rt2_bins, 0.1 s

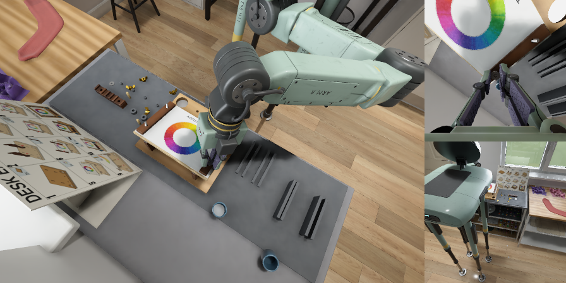R 681 104 920, 26 1 -97, -73 66 -19, 15. Base. Camera 804 170 1375, -34 -18 -92, -57 82 5

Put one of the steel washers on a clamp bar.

0 128 128 126 128 128 128 226 128 128 128
